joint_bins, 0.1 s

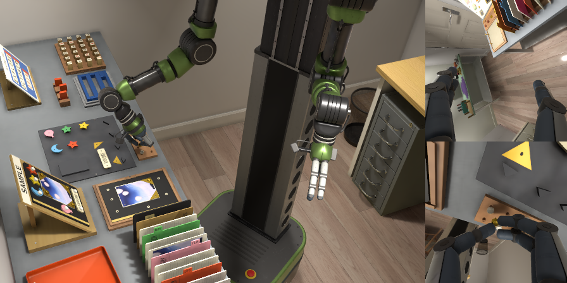R joints 28 1 71 27 -106 65, 324 -317 42, -31 0 -95, 6 -100 -1, 2, tips 0 -10 129, 12 11 131, -12 7 130. L joints 26 -18 138 0 -110 -1, 404 373 340, 69 32 -65, -59 -28 -76, 126, tips 0 75 145, 12 -74 147, -12 -74 147. Torso joints 841. Base. Camera 1414 687 1434, -62 -40 -68, -60 80 8

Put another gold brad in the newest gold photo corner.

116 132 124 134 135 138 1 128 128 128 128 128 128 128 128 128 128 128 128 128 128 128 255 128 128 128 128 128 128 128 128 128 128 128 128 128
